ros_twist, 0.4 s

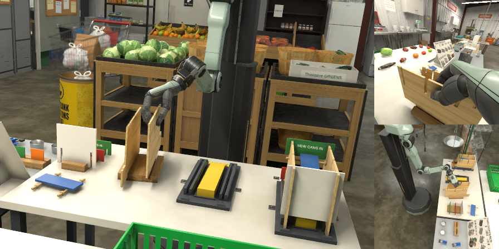R 674 45 195, 45 21 -87, 54 -84 8, 0, tips 21 50 148, 28 70 148, 6 66 150, -16 78 146. Base. Camera 1909 780 624, -86 -42 -29, -46 88 7

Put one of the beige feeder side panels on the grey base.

twist: {linear: {x: 0.001, y: 0.009, z: 0.006}, angular: {x: -0.01, y: 0.00, z: -0.01}}
gripper: {position: 0.000}
thumb: {thumb_x: 0.000, thumb_y: 0.000, thumb_z: 0.000}
index: {index_x: 0.000, index_y: 0.000, index_z: 0.000}
middle: {middle_x: 0.000, middle_y: 0.000, middle_z: 0.000}
ring: {ring_x: 0.000, ring_y: 0.000, ring_z: 0.000}
cmd_vel: {linear: {x: 0.000, y: 0.000}, angular: {z: 0.000}}
